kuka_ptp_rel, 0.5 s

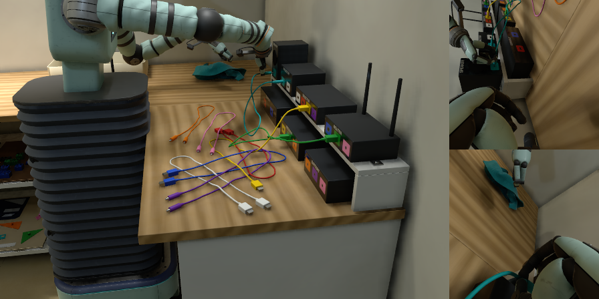R joints 85 20 -81 54 118 -42 -29, 593 83 121, 15 7 -99, 22 97 10, 0, tips 13 31 90, 16 44 92, 5 38 52. L joints 13 34 8 111 74 -81 -44, 506 334 120, 56 26 -79, -42 91 0, 8, tips 15 -25 90, 15 -54 91, 6 -37 62. Torso joints 262. Base. Camera 246 -1387 531, 12 90 -43, 99 -14 -2

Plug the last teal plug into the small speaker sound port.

R: PTP_REL {A1 -0.41, A2 -2.52, A3 2.38, A4 -5.74, A5 2.26, A6 -2.69, A7 -3.80}
R: GRIP(0.5)
R: SET_thumb({thumb_x 0.4, thumb_y 2.4, thumb_z -1.0})
R: SET_index({index_x 0.9, index_y -2.4, index_z -1.9})
R: SET_middle({middle_x 0.0, middle_y 0.0, middle_z 1.1})
L: PTP_REL {A1 0.18, A2 -0.04, A3 -0.10, A4 -0.25, A5 -0.06, A6 0.01, A7 -0.04}
L: GRIP(7.7)
